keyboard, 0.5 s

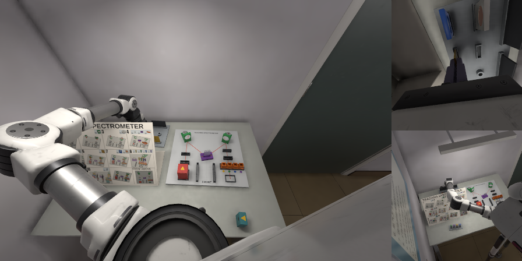R -297 594 494, 0 100 -1, 6 1 100, 3. Base. Head -20 48. Camera 655, 0 74 67, 100 0 0

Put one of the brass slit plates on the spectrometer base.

> d2 r40 x3
